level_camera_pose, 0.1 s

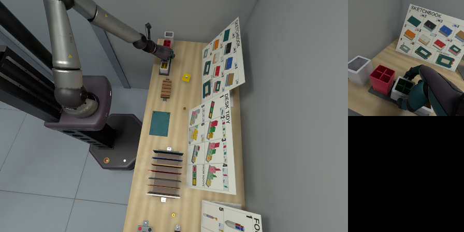R -42 811 724, 5 93 37, 99 0 -11, 54, tips 15 13 124, 24 82 126, 6 82 125, -10 41 66, -22 40 58. Base. Camera 881, 1 93 36, 100 -1 0
R489703431505593537599500489054t500500500i500500500m500500500r500500500l500500500 B500500500

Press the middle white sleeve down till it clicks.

R490702431504595530599499489054l501500501
